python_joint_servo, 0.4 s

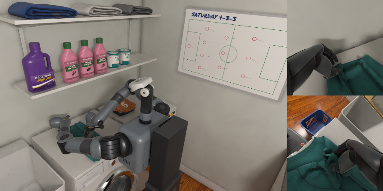R joints 104 33 -105 108 103 -42 -6, 450 71 41, 1 -35 -94, -4 94 -35, 21, tips 17 28 123, 25 66 124, 6 66 124, -14 66 121. L joints 66 31 -65 52 74 -29 38, 805 80 39, 8 -47 -88, -99 4 -12, 21, tips 17 -28 123, 25 -66 124, 6 -66 125, -14 -66 121. Torso joints 641. Base. Camera -490 715 1013, 55 -70 -45, -77 -64 6
right.servo_j([1.818, 0.584, -1.830, 1.879, 1.792, -0.736, -0.100])
right.gripper.move(0.021)
right.move_thumb(0.017, 0.028, 0.123)
right.move_index(0.025, 0.066, 0.124)
right.move_middle(0.006, 0.066, 0.124)
right.move_ring(-0.014, 0.066, 0.121)
left.servo_j([1.148, 0.540, -1.140, 0.911, 1.283, -0.507, 0.672])
left.gripper.move(0.021)
left.move_thumb(0.017, -0.028, 0.123)
left.move_index(0.025, -0.066, 0.124)
left.move_middle(0.006, -0.066, 0.125)
left.move_ring(-0.014, -0.066, 0.121)
torso.move(0.641)
base.move(0.000, 0.000, 0.000)

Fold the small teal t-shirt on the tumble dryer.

right.servo_j([1.818, 0.648, -1.822, 1.928, 1.787, -0.706, -0.096])
right.gripper.move(0.033)
right.move_thumb(0.017, 0.022, 0.123)
right.move_index(0.025, 0.071, 0.124)
right.move_middle(0.006, 0.072, 0.124)
right.move_ring(-0.014, 0.072, 0.121)
left.servo_j([1.163, 0.554, -1.157, 0.945, 1.233, -0.535, 0.716])
left.gripper.move(0.033)
left.move_thumb(0.017, -0.022, 0.123)
left.move_index(0.025, -0.072, 0.124)
left.move_middle(0.006, -0.072, 0.125)
left.move_ring(-0.014, -0.072, 0.121)
